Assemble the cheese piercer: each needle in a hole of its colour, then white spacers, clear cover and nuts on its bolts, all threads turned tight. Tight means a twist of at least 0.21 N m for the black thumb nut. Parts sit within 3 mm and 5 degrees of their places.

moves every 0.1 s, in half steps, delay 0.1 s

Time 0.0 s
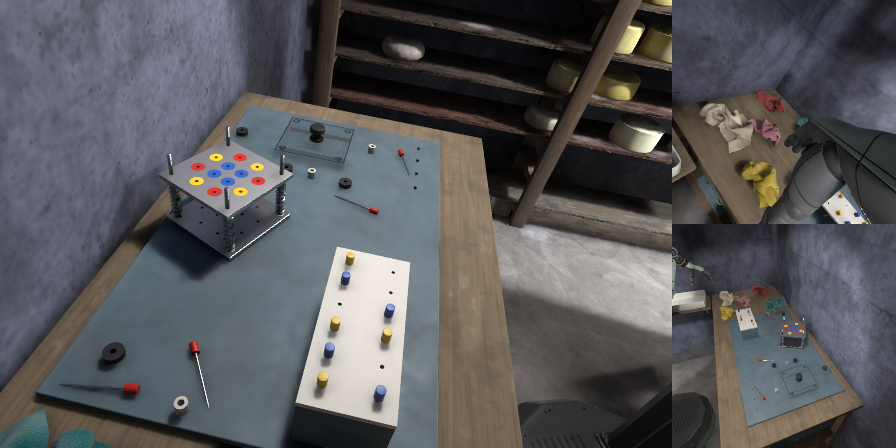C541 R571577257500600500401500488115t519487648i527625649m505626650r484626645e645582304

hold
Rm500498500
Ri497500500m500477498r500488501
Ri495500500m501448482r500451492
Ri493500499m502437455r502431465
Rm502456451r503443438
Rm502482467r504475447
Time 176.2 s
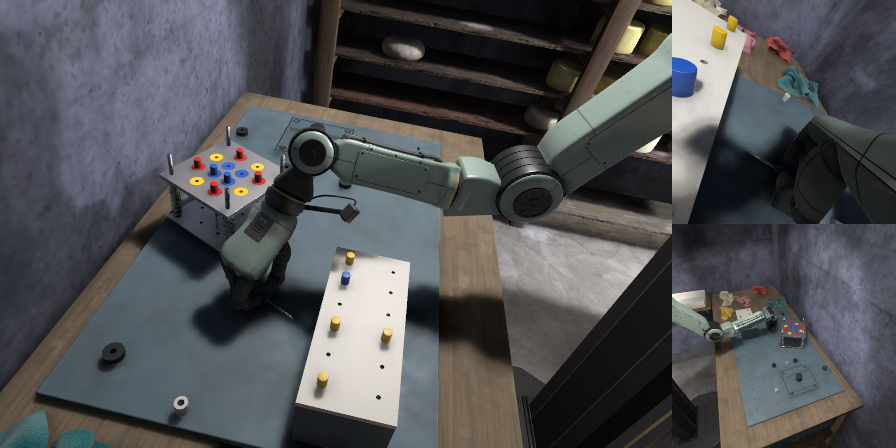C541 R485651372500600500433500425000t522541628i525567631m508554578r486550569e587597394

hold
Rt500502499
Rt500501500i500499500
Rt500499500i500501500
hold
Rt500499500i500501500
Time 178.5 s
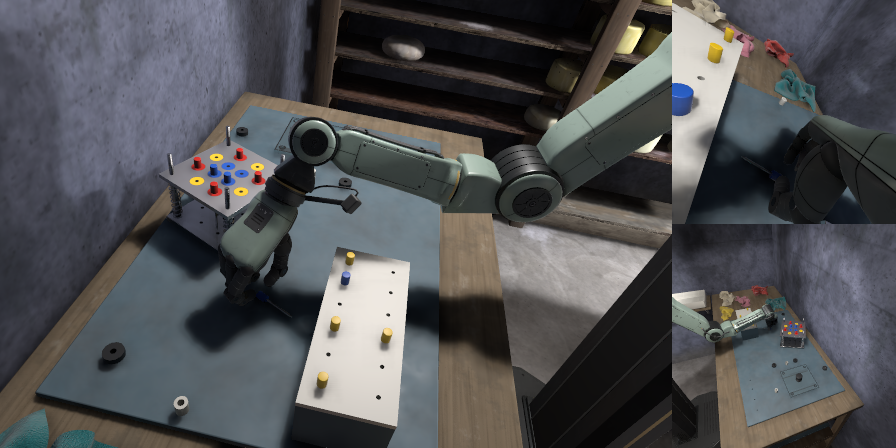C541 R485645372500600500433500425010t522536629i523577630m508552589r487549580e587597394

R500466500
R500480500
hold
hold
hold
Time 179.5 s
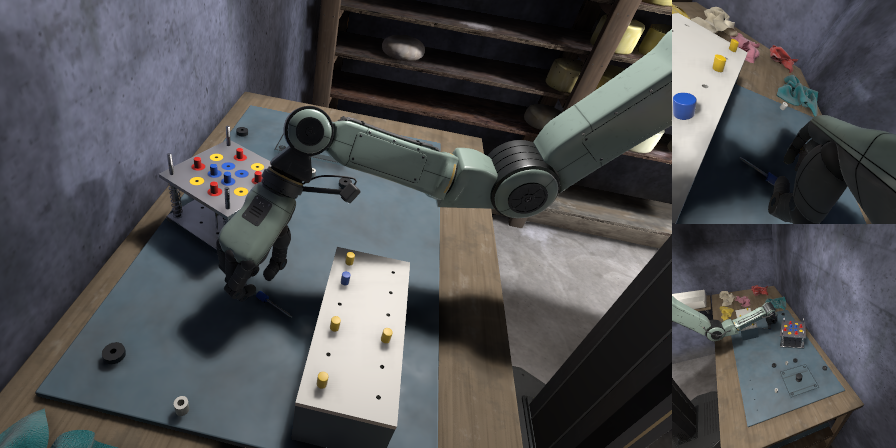C541 R485644372500600500439500421011t522535629i523578630m508552589r487549580e585595395

R501532502
R500524500
R500516500
R500508500
hold
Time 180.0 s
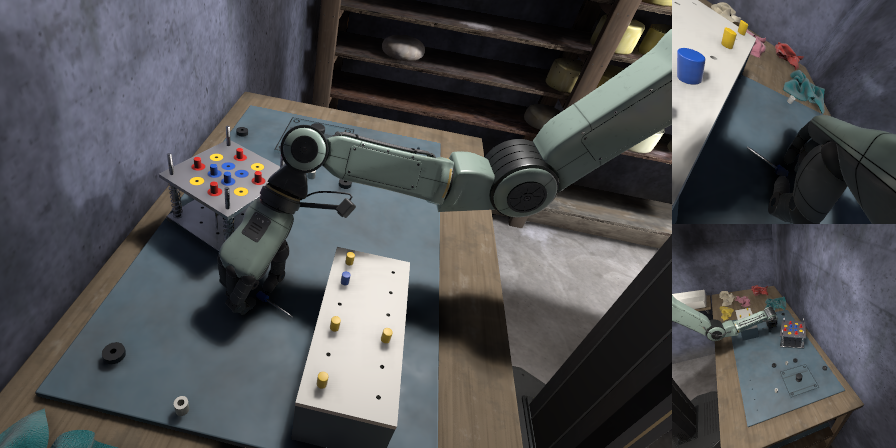C541 R485651372500600500440500420011t522535629i523578630m508552589r487549580e584595395

hold
Rt500502500i500499500
Rt500505500i500495500
hold
Ri501495500
Ri501495500
Ri501495500
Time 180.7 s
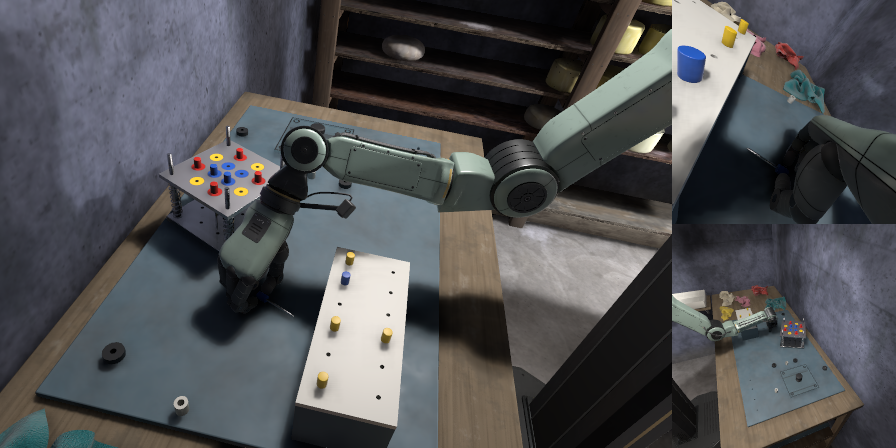C541 R485651372500600500440500420004t522539629i524574630m508552589r487549580e584595395

Rt500501500i500495500
Rt500503500i500495500
Rt500499500i500499500
Rt500501499i500499499m500500499r500500499
Rt501503498i501497498m500500496r500500496
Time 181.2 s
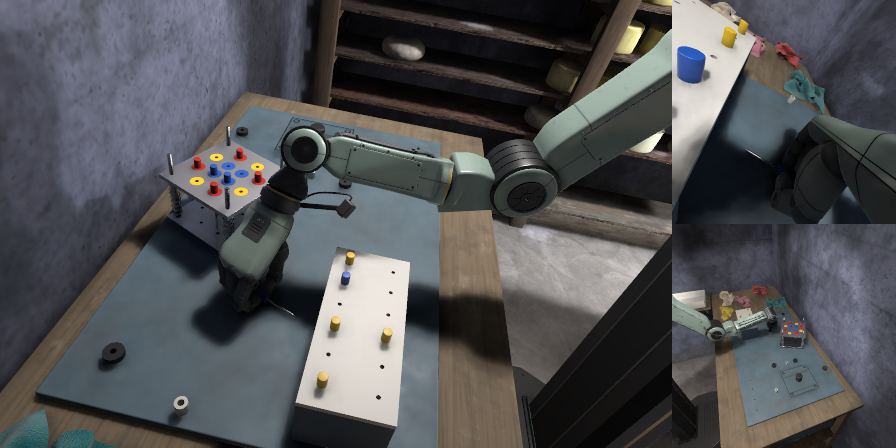C541 R485651372500600500440500420001t522540629i524568631m508552589r487549580e584595395

R500492500
R500482500t500504499i500496499m500500496r500500496
R500478500m500500496r500500497
R500478500t500504499m500500496r500500497
R500472500i501496498m500500496r500501497
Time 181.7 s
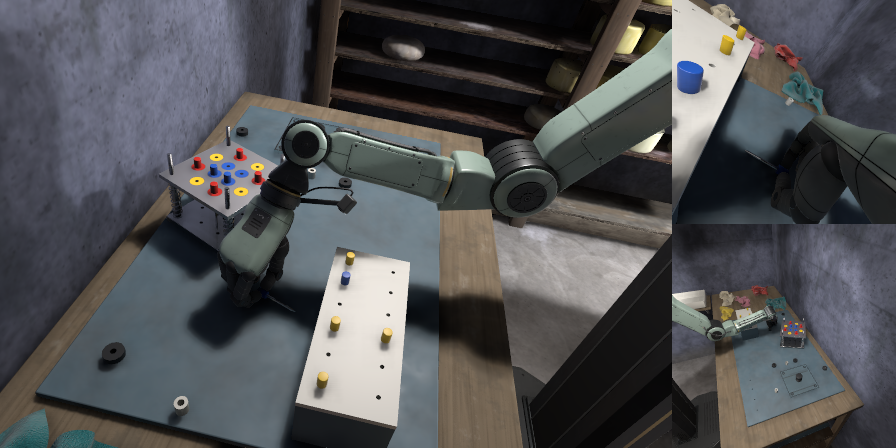C541 R485648372500600500440500420000t522541628i525567631m508552584r487549574e584595395

R500466500500502500500m500500496r500501497
R502472499500508500500
R502486499500512500500m500501498r500501498
R502512499500510500500
R499532498500508500500
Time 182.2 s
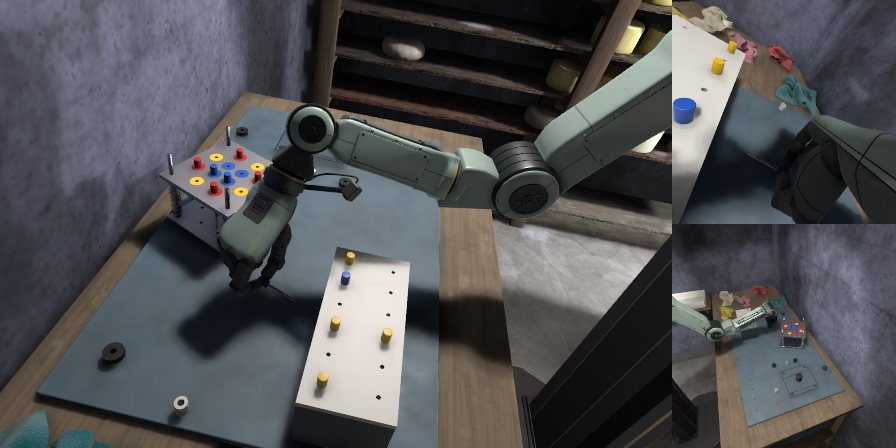C541 R485641372500600500436500423000t522541629i525567631m508553578r487550570e585596394

R500536500
R500528500
R500522500
R502518499
R502510499
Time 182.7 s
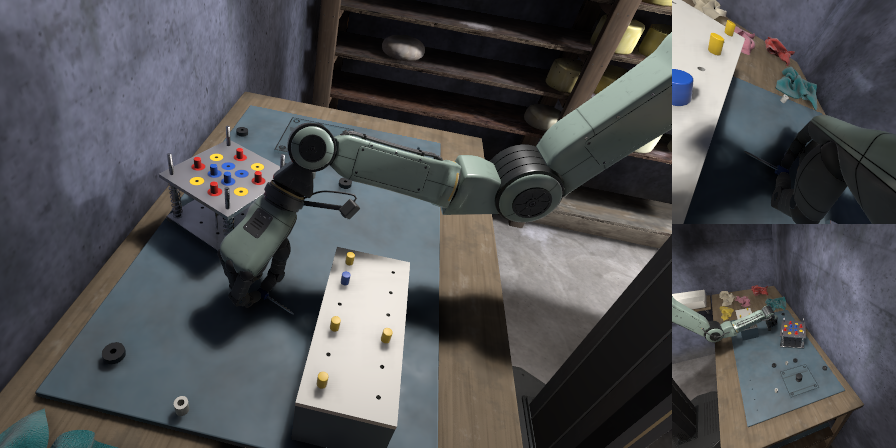C541 R485649372500600500433500425000t522541629i525567631m508553578r487550569e587597394

hold
hold
Ri500497498
Rt500501500i500499500
Rt500499500i500501500
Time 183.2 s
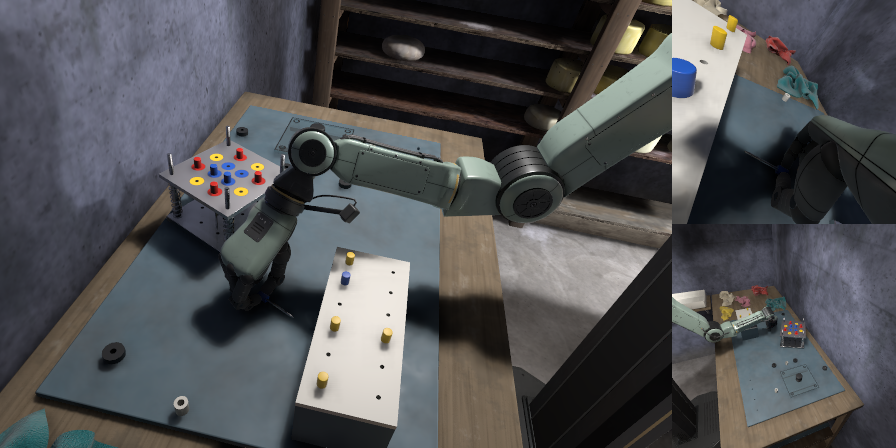C541 R485650372500600500433500425000t522541629i525567631m508553578r487550569e587597394

hold
Rt500499500i500501500
Rt500499500i500501500
Rt500497500i500503500
Rt500494500i499508499m500499503r500499503
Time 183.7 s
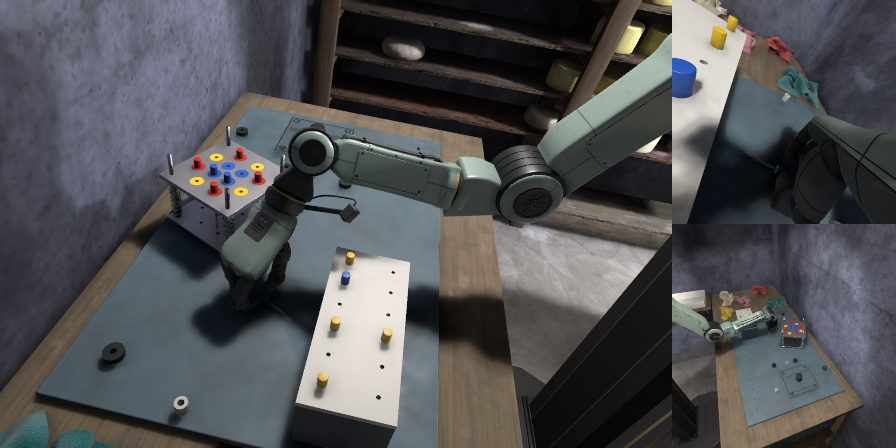C541 R485650372500600500433500425003t522539629i525569631m508553578r487550569e587597394

Rm500500507r500499506
Rt500498500m500500507r500499507
Rm500500507r500499506
Rt501501500m500500505r500499504
hold
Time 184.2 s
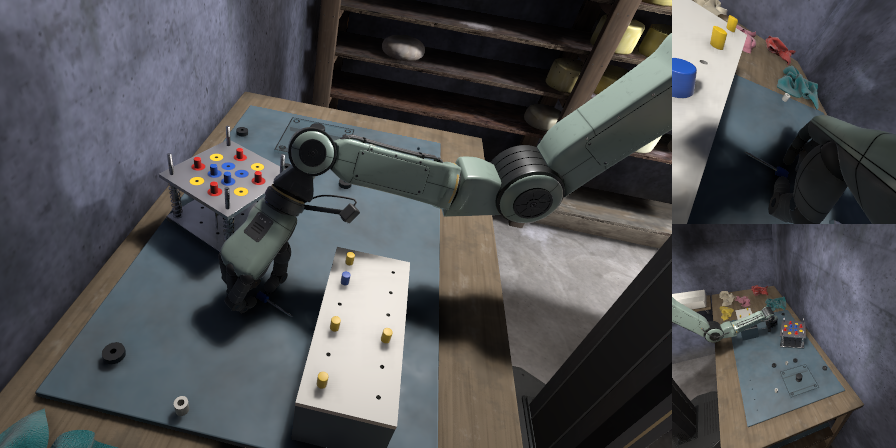C541 R485650372500600500433500425011t522535629i524577630m508552587r487549578e587597394

Rt500501500r500500501
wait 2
R500498500m500500501
R500486500
R500470500
R500458500
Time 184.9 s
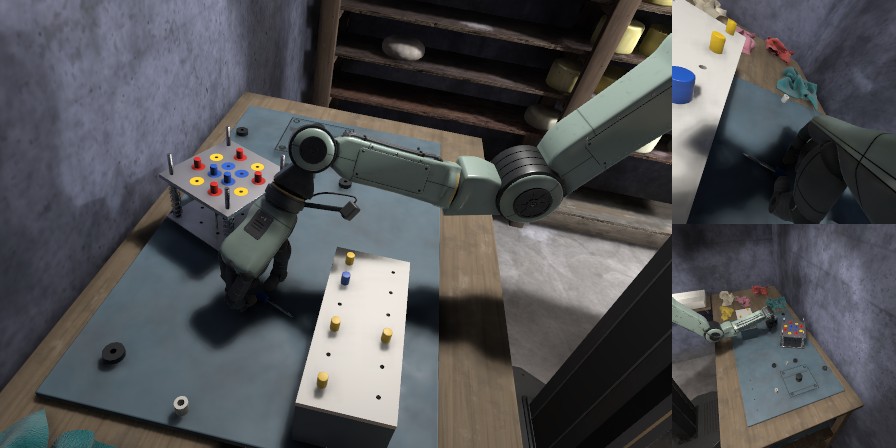C541 R485648372500600500433500425010t522536629i524577630m508553590r487548579e587597394

R500452500
R500456500
R501466502
R500482500
R500494500
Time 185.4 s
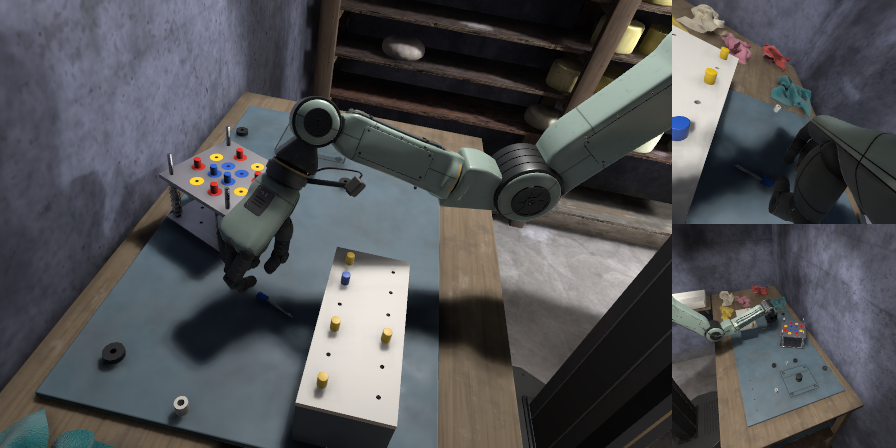C541 R485637372500600500433500425010t522536629i524577630m508553590r487548579e586596394

hold
hold
R498516501500494500500t500499500i500501500
R498530501500488500500
R500538500500486500500
R500540500500486500500
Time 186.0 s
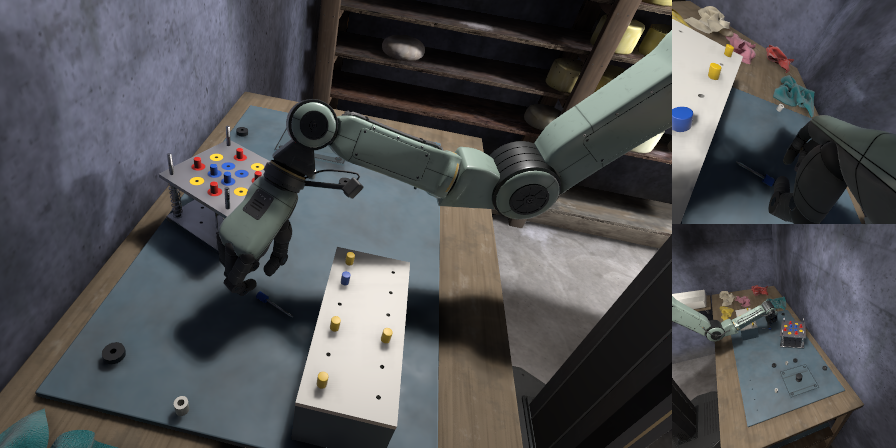C541 R485640372500600500437500422011t522535629i524578630m508553590r487548579e585595394

R500538500
R500532500
R501526502
R500518500
hold
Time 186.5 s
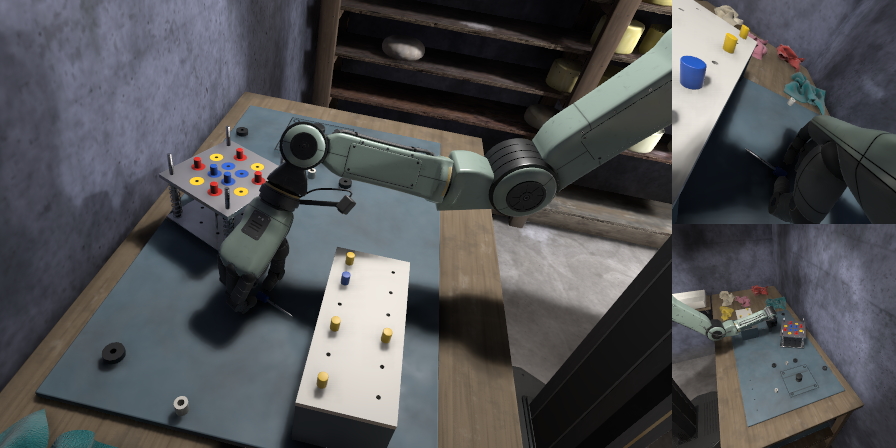C541 R485650372500600500442500419011t522535629i524578630m508553590r487548579e584595395

R500502500
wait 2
Rt500502500i500498500
Rt500505500i500495500
hold
Ri501495500
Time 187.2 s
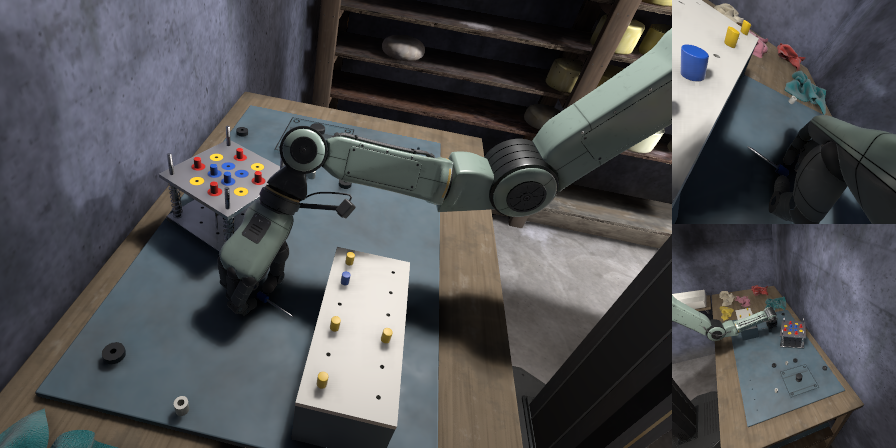C541 R485651372500600500442500419008t522537629i524576631m508553590r487548579e584595395

Ri501495500
Rt500501500i501495500
Rt500502500i500495500
Rt500504500i499500500
Rt500501499i500499499m500500499
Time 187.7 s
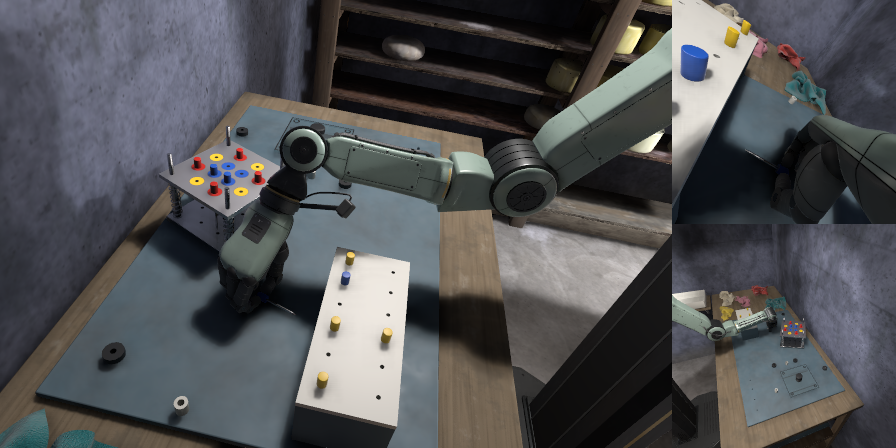C541 R485651372500600500442500419001t522540629i525569631m508553590r487548579e584595395

Rt501502498i501497498m500499496r500500497
R500498500i501496498r500500496
R500490500t501503498i501495498m500500496
R500482500t500504499i500496499m500500496r500500497
R500480500m500500496r500500497
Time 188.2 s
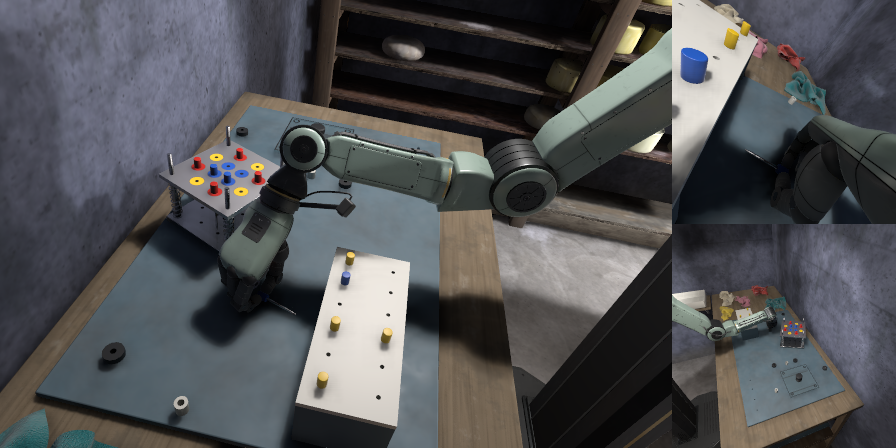C541 R485650372500600500442500419000t523541628i525568630m508552586r487548576e584595395

R500478500m500500496r500500497
R500470500m500500496r500501497
R500466500500504500500
R500472500500510500500m500501498r500501498
R502488499499512498500
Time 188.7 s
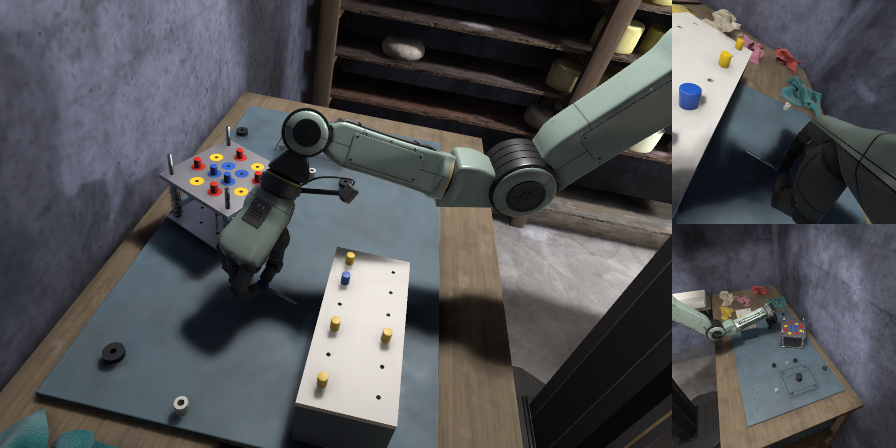C541 R485643372500600500441500420000t522541629i524568631m508552579r487549571e584595395

R502512499499512498500i501496498m500501499r500501498
R500532500500510500500
R500536500
R500528500
R500522500
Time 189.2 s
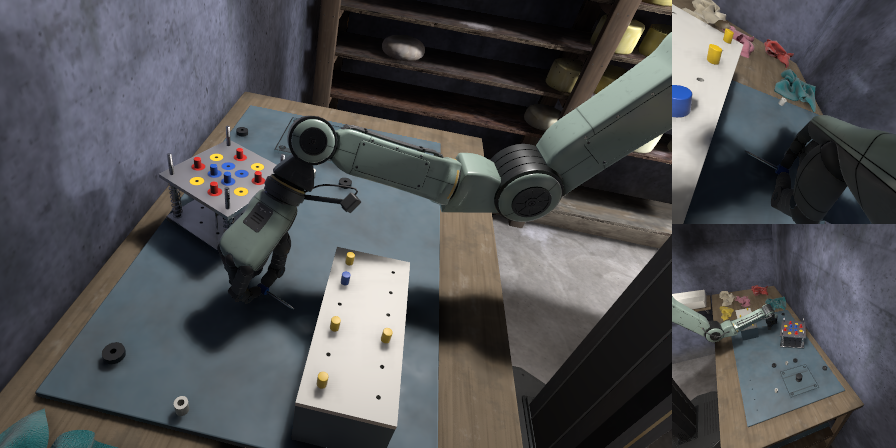C541 R485647372500600500433500425000t522541629i525568631m508554578r487550569e587596394

R500518500
hold
R500504500
R500500500
hold
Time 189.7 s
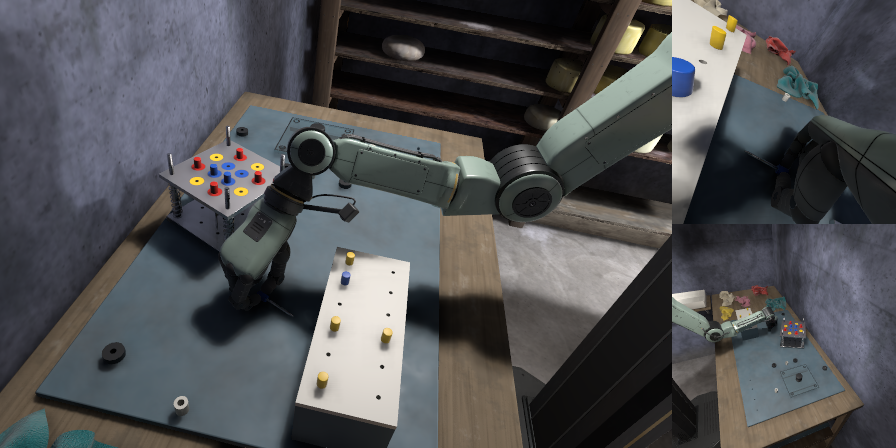C541 R485651372500600500434500425000t522541629i525568631m508554578r487551569e587597394

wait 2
Rt500502499i500498499
Rt500499500i500499500
Ri500501500
hold
Rt500499500i500501500
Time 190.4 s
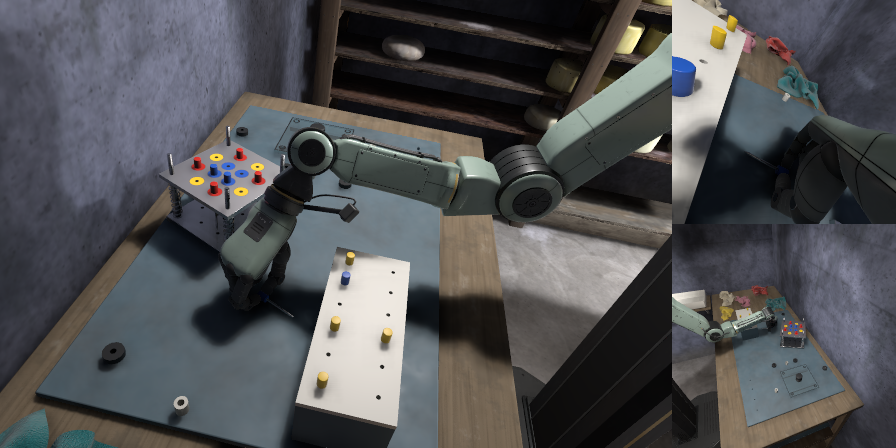C541 R485651372500600500434500425002t522540629i525568631m508554578r487551569e587597394

Ri500502500
Rt500495500i499505500m500500501r500500501
Rt500494500i499508499m500499506r500499505
Rt500497500m500500507r500499506
Rm500500507r500499507
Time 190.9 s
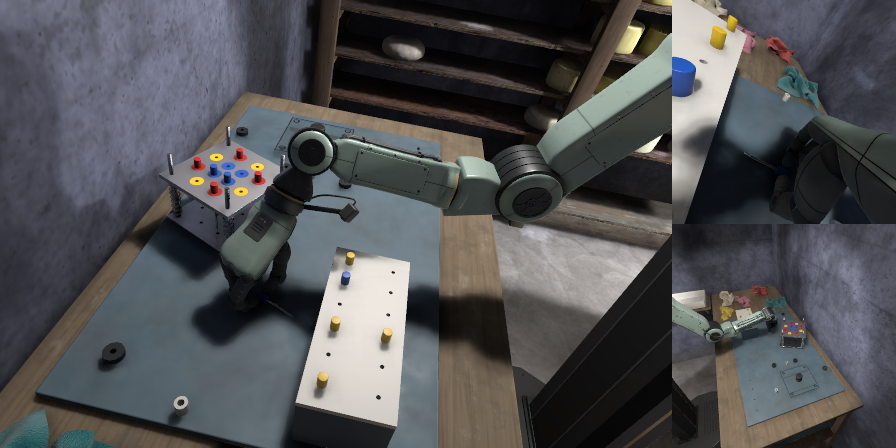C541 R485650372500600500434500425009t522536629i524574631m508553580r487550571e587597394

Rm500500506r500499506
hold
hold
Rr500500501
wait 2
R500492500
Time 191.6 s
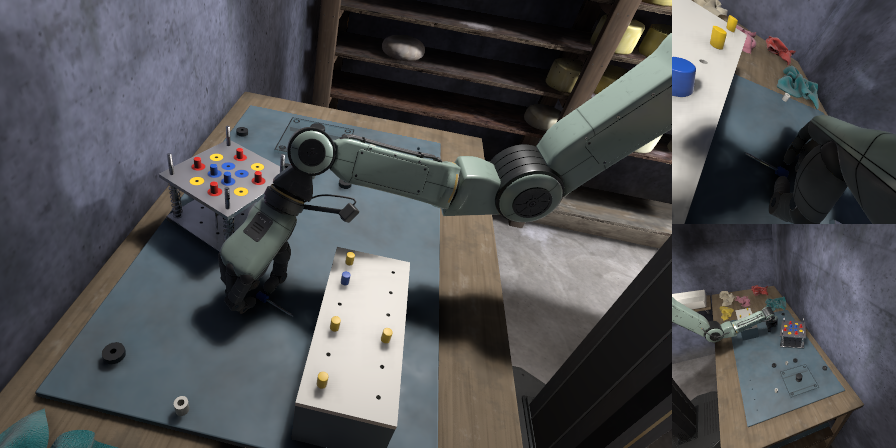C541 R485650372500600500434500425011t522535629i524577630m508553589r487549580e587597394

R500478500
R500464500
R500454500
R500452500
R500460500
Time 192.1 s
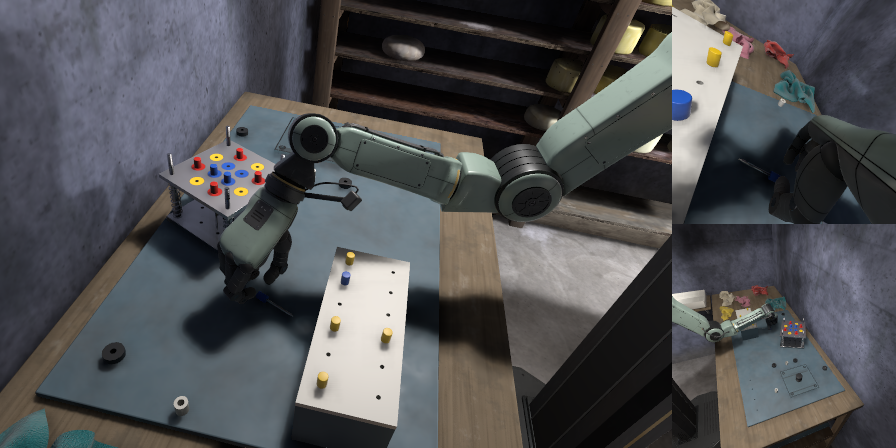C541 R485643372500600500434500425011t522535629i524577630m508553589r487549580e586596394

R500474500
R500488500
hold
hold
hold
R500514500500494500500i500501500
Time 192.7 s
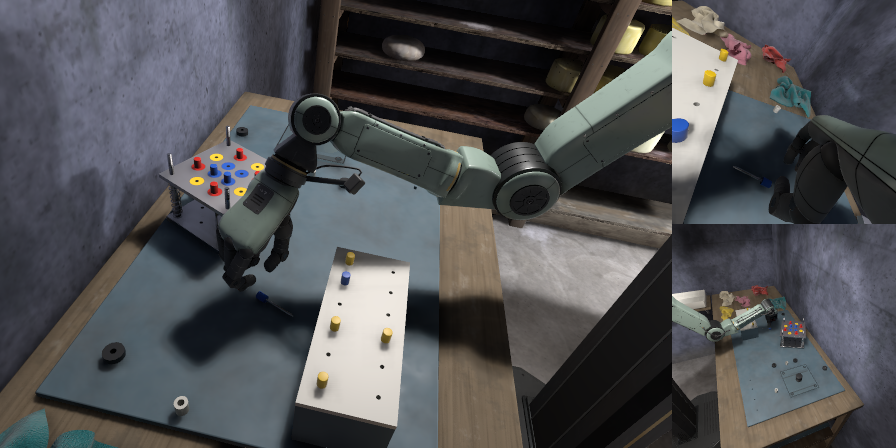C541 R485637372500600500434500425011t522535629i524577630m508553589r487549580e585596394

R500530500500488500500
R500540500500484500500
R498542501500484500500
R501538502500490500500
R501532502
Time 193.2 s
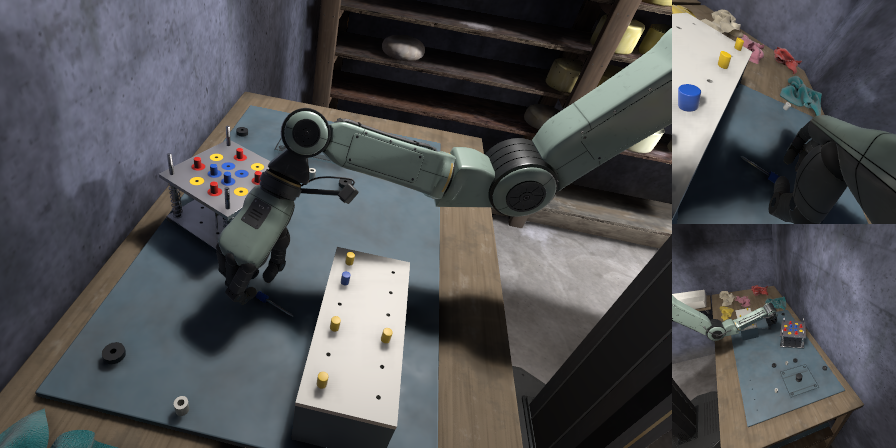C541 R485645372501600500442500418011t522535629i524578630m508553589r487549580e583594395

R500524500
R500518500
hold
hold
R500500500
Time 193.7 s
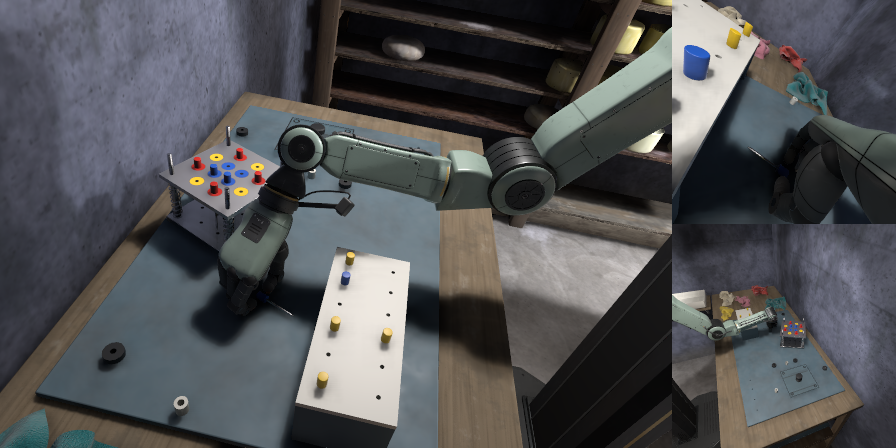C541 R485651372500600500443500418011t522535629i524578630m508553589r487549580e583594395

hold
Rt500502500i500498500
Rt500505500i500495500
hold
Ri500495500
Ri500495500
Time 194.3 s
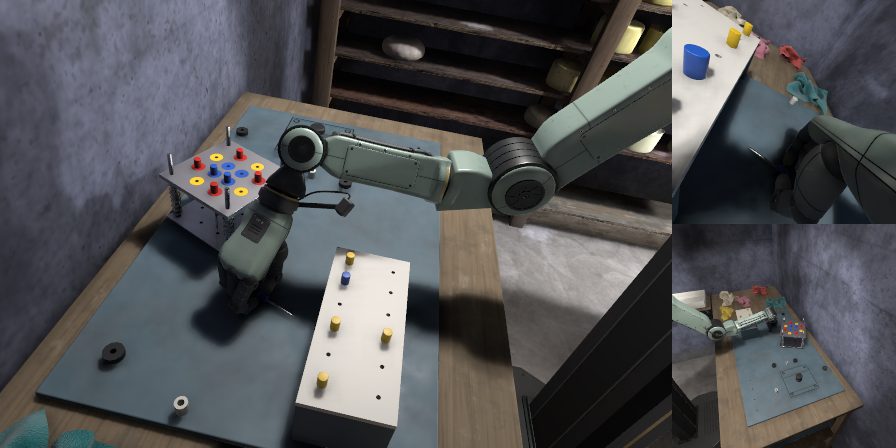C541 R485651372500600500443500418005t522539629i524574631m508553589r487549580e583594395

Ri500495500
Rt500502500i500495500
Rt500504500i500495500
Rt500500499i500499499
Rt501502498i501498498m500500499r500500498
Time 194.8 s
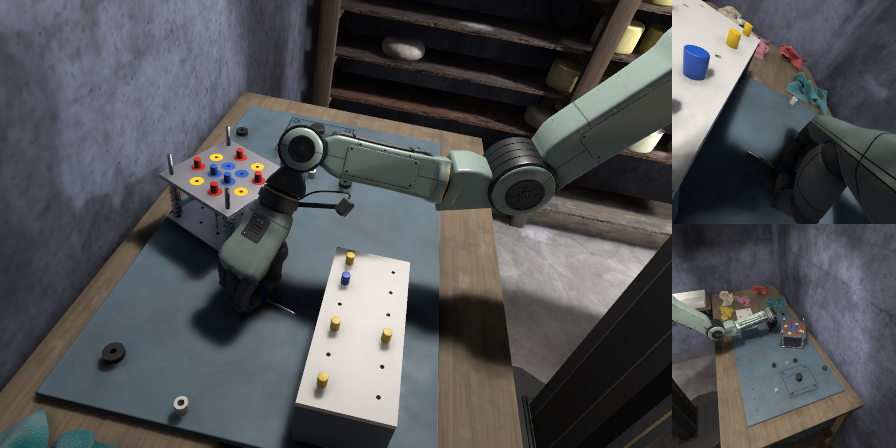C541 R485651372500600500443500418000t522541629i524568632m508553589r487549580e583594395

R501500502t501503498i501497498m500500496r500500496
R500490500t501504498i501496498
R500482500t500504499m500500496r500500496
R500478500m500500496r500500497
R500476500m500500496r500500497
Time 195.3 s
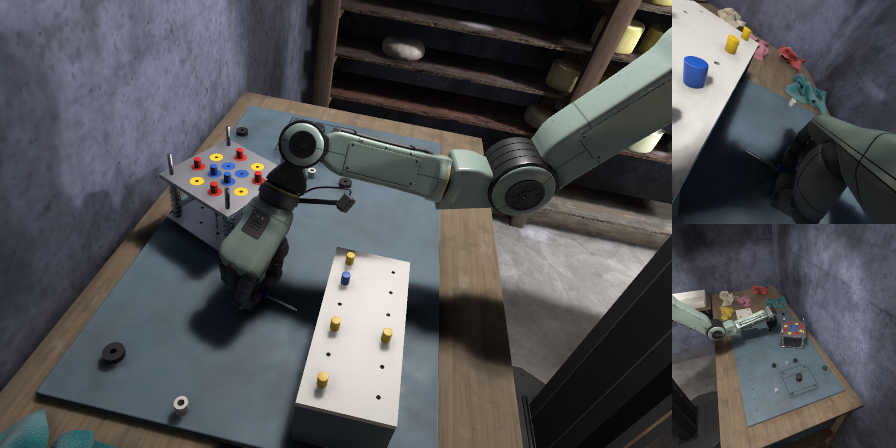C541 R485649372500600500443500418000t522541628i525568630m508553584r487549574e583594395

R500470500500502500500m500500496r500501497
R500466500500504500500
R500474500500510500500m500501497r500501498
R502488499500514500500
R502512499500514500500r500501498
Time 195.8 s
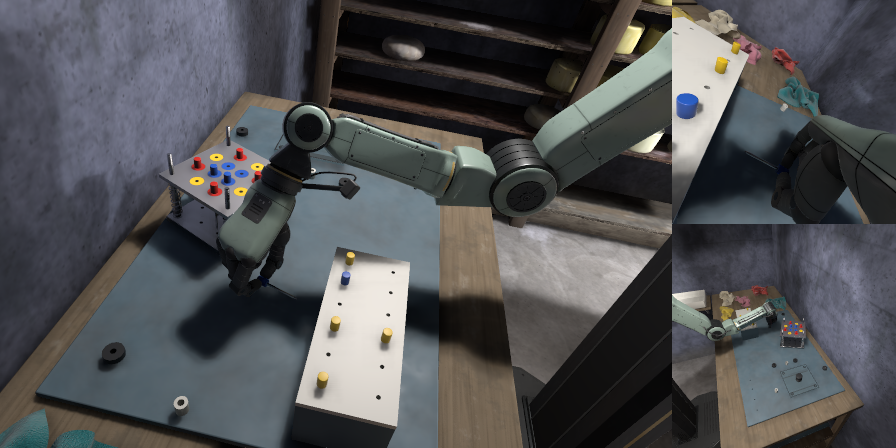C541 R485641372500600500439500421000t522541628i525568630m508554578r487550571e584595395

R500532500500512500500
R499536498
R499528498
R500522500
R501518502
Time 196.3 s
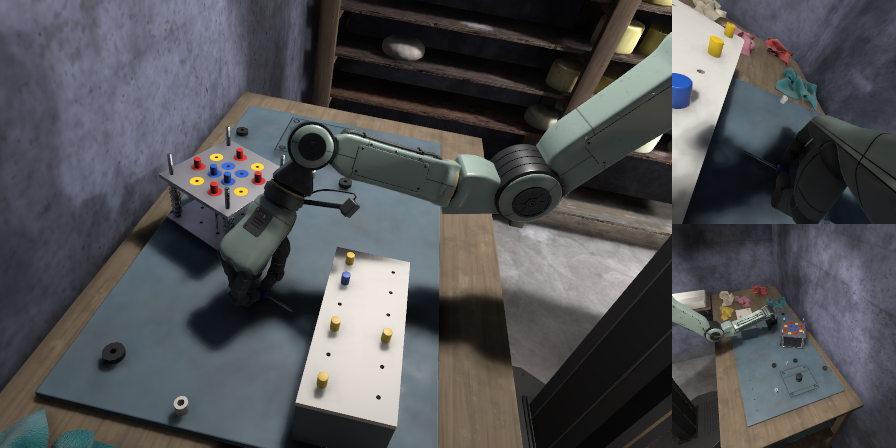C541 R485649372500600500434500425000t522541628i525568630m508554578r487551569e587597394

R501510502
R500504500
hold
hold
Rt501503499i500497499
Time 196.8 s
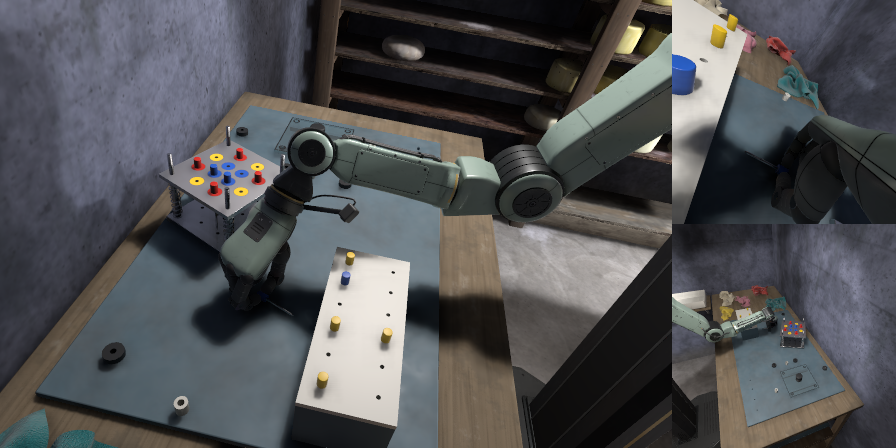C541 R485651372500600500434500425000t522541628i525568630m508554578r487551569e587597394

Rt500501500i500499500
Rt500499500i500501500
hold
Ri500501499
Rt500499500i500501500
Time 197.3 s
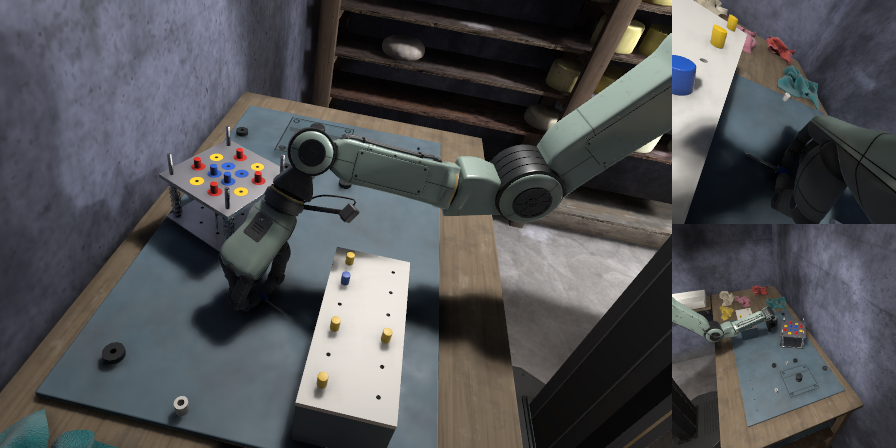C541 R485651372500600500434500425002t522540629i525569631m508554578r487551569e587597394

Rt500497500i500503500
Rt500494500i499507500m500499503r500499503
Rt500496500m500499506r500499506
Ri499504500m500499509r500499507
Rr500499506
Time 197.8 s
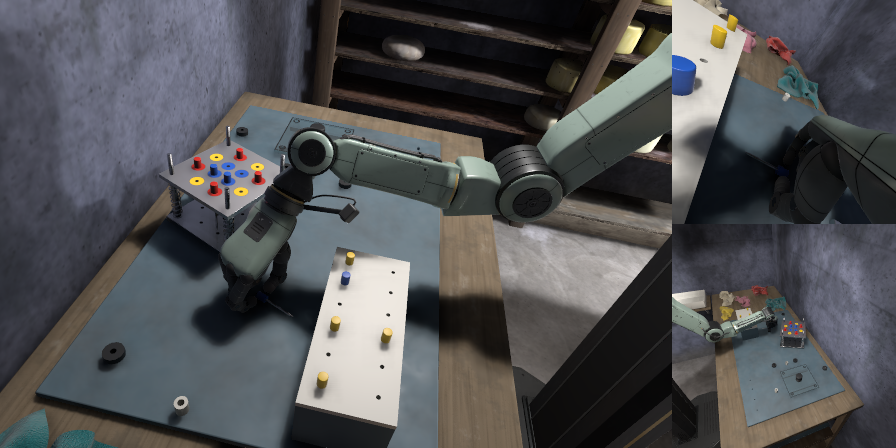C541 R485651372500600500434500425010t522535629i524576630m508553582r487550573e587597394

Rm499500505r500499504
R500498500r500499503
hold
Rm500500501r500500501
hold
R500498500
R500486500
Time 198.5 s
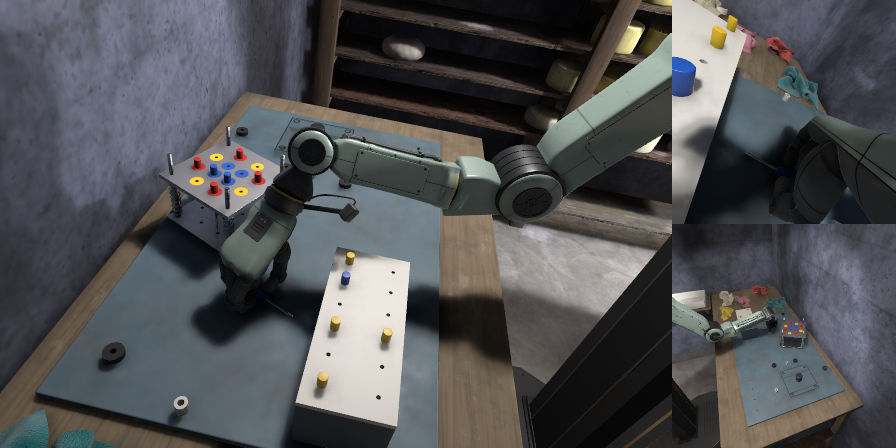C541 R485650372500600500434500425010t522535629i523577631m508552589r487548580e587597394

R500472500
R500458500
R500452500
R502456499
R502466499
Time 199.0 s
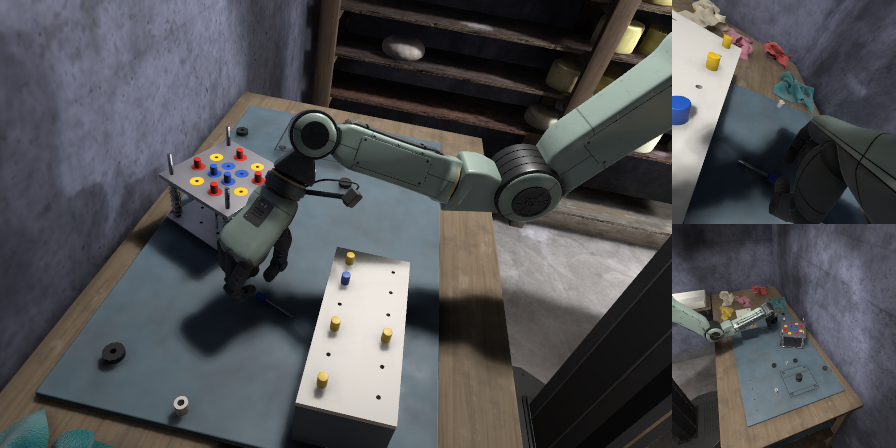C541 R485642372500600500434500425010t522535629i523577631m508552589r487548580e586596394

R500480500
hold
hold
hold
R498514501500494500500i500501500
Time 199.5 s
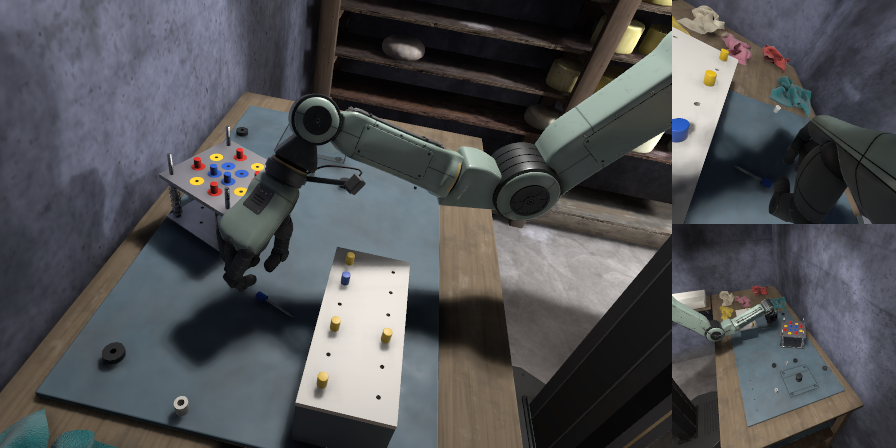C541 R485637372500600500434500425010t522535629i523577631m508552589r487548580e586596394

R498530501500488500500
R498540501500484500500
R498542501500484500500
R500538500500490500500
R500532500
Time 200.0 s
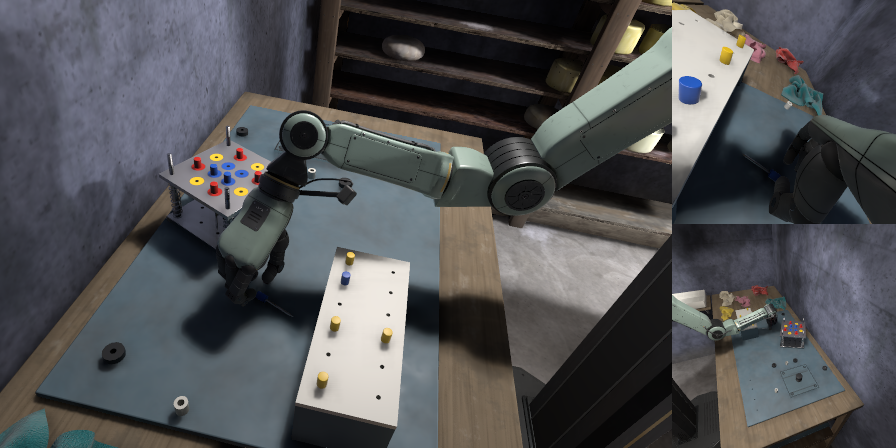C541 R485646372500600500443500418011t522535629i524578631m508552589r487548580e583594395

R500524500
R500518500
hold
hold
hold
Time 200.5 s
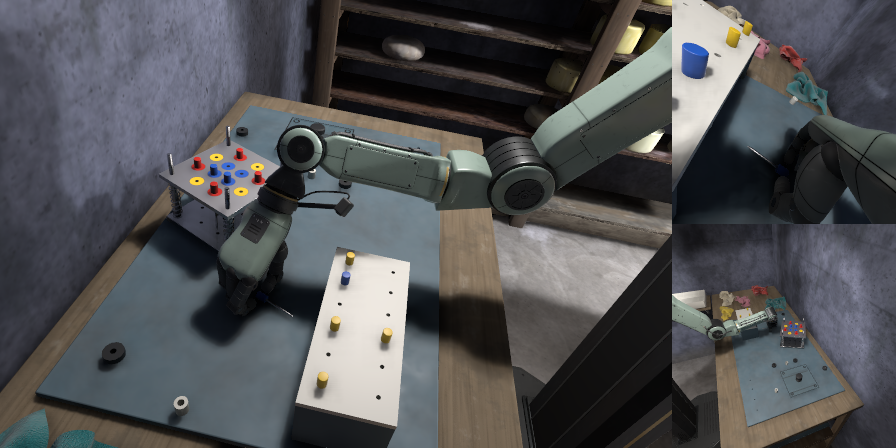C541 R485651372500600500444500417011t522535629i524578630m508552589r487548580e583594395

hold
Rt500503500i500497500
Rt500505500i500495500
hold
Ri501495500
Ri501495500
Rt500501500i500495500
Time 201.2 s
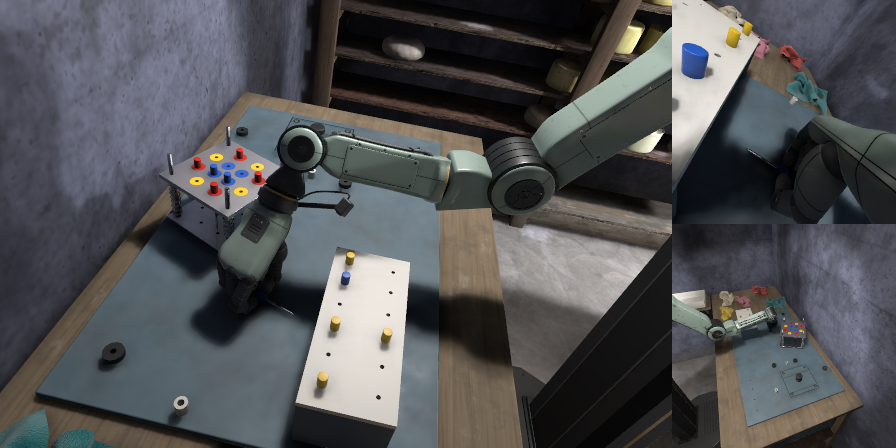C541 R485651372500600500443500418003t522540629i524573631m508552589r487548580e583594395

Rt500503500i500495500
Rt501500500i500500499
Rt501501499i501498499m500500499r500500499
Rt501503498i501497498m500500496r500500497
R500496500t500503498r500500496
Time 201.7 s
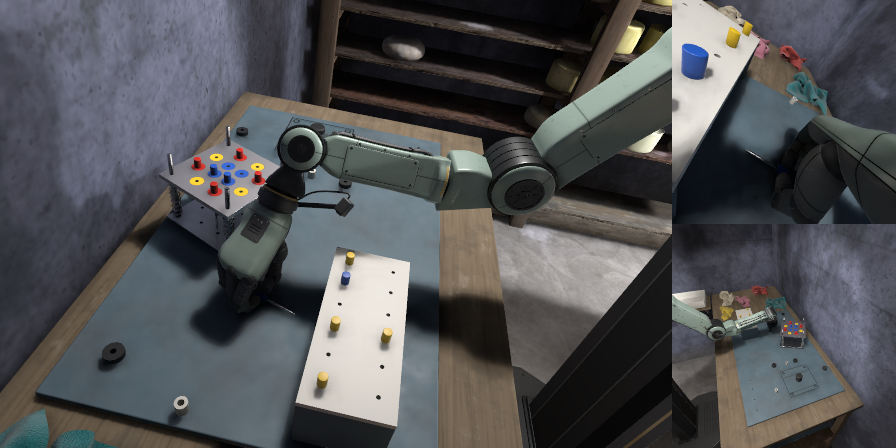C541 R485651372500600500443500418001t522540629i525569631m508552589r487548579e583594395

R500486500t500504499i500496499m500500496r500500496
R500480500m500500496r500500497
R503478500m500500496r500500497
R500474500500502500500i501496498m500500496r500500497
R500468500500504500500m500500496r500501497
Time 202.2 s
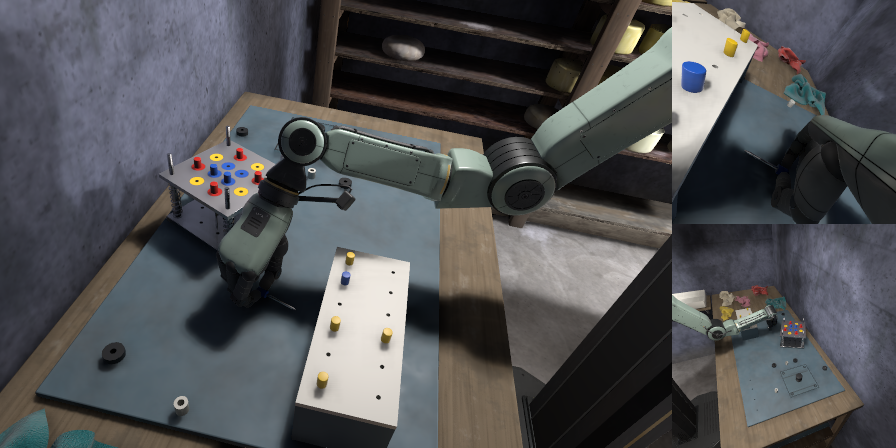C541 R485647372500600500443500418000t522541629i524568631m508553582r487548574e583594395

R500468500500506500500
R502478499500512500500
R502500499499514498500m500501499r500501498
R502526499500512500500
R500534500500510500500
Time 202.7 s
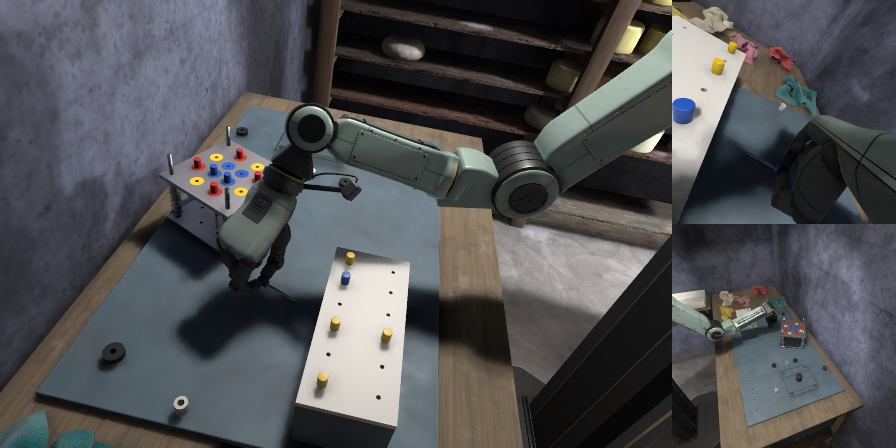C541 R485642372500600500437500423000t522541629i525568631m508553578r487550570e585595394

R500530500
R500524500
R500522500
R500516500
hold
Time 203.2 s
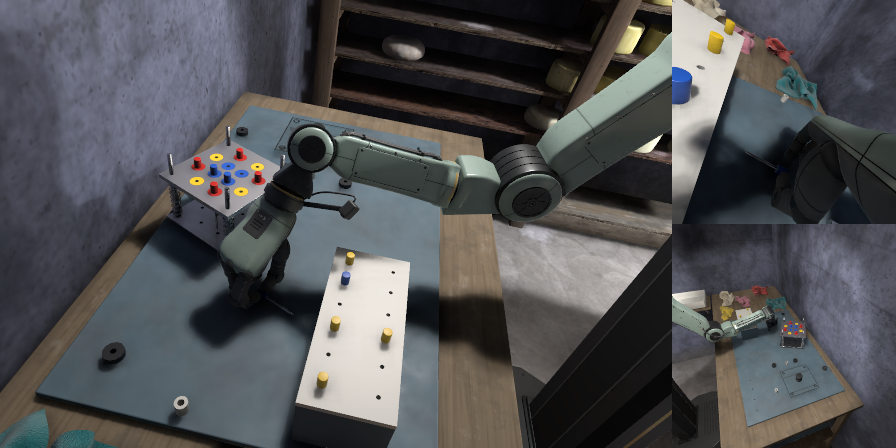C541 R485650372501600500433500426000t522541629i525568631m508553578r487550569e587597394

hold
hold
Rt500502499i500498499
Rt500501500i500499500
Rt500499500i500501500
Rt500499500
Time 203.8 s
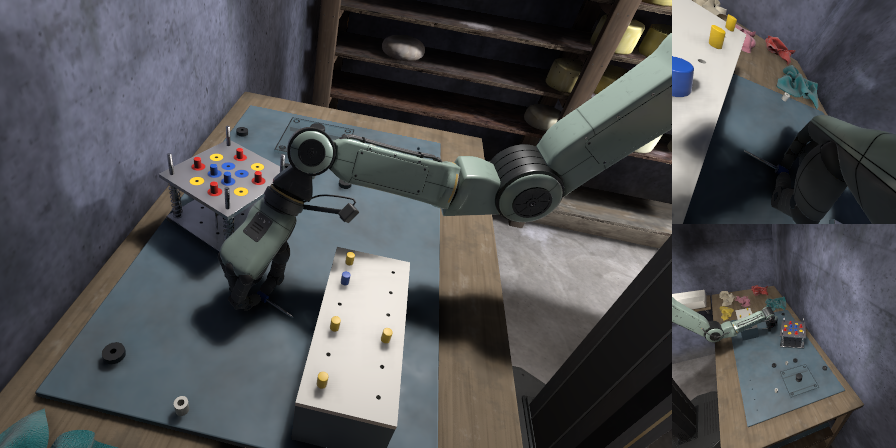C541 R485651372500600500433500426000t522541629i525568631m508553578r487550569e587597394

Rt500499500i500501500
Rt500498500i500501500
Rt500495500i499505500m500500501r500500501
Rt500494500i499508499m500499506r500499505
Rt500497500m500500507r500499507
